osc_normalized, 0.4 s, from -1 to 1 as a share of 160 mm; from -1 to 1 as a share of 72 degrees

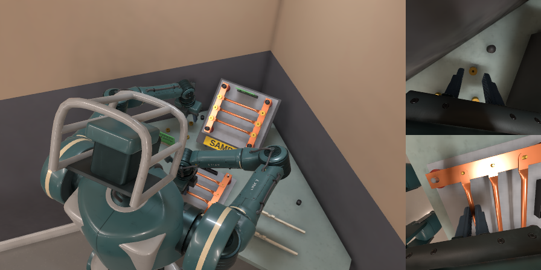R 304 20 56, 0 1 -100, 100 -1 0, 9. L 639 183 53, 18 0 -98, 0 -100 0, 38. Base. Camera -228 -315 1178, 56 28 -78, 47 -88 2

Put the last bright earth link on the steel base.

[0.000, 0.000, -0.005, 0.000, 0.000, 0.000, 0.57, 0.000, 0.000, 0.000, 0.000, 0.000, 0.000, 0.32, 0.000, 0.000, 0.000]
